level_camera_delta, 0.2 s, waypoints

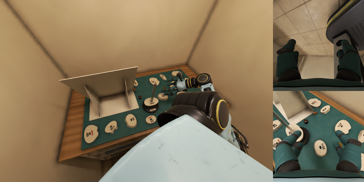R 215 488 437, -71 61 33, 43 2 90, 86, tips 19 -51 131, 19 51 132, -19 51 131, -19 -51 131. L -110 974 -373, 38 90 -20, 8 19 98, 112, tips 19 66 131, 19 -66 131, -19 -66 131, -19 66 131. Base. Head -46 50. Camera 1478, 0 77 64, 100 0 0

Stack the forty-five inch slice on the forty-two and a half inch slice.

R520500521501525500499t500500500i500500500m500500500r500500500 L500500500500500500500 B500500500
